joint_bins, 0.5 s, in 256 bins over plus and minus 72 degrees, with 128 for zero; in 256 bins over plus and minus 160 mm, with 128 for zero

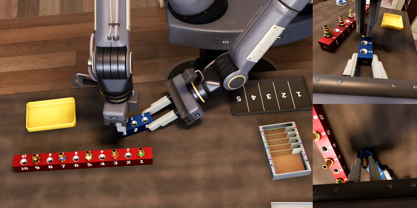R joints 16 27 -4 96 -22 53 96, 454 -373 49, 0 0 -100, -98 21 0, 16. L joints -37 70 3 93 138 31 6, 431 -306 19, 24 -88 -41, -96 -27 0, 30. Torso joints 462. Camera 1127 -317 1074, -57 2 -82, 9 100 -3

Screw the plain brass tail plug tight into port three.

135 128 137 128 123 129 104 71 128 128 128 128 128 128 128 1 128
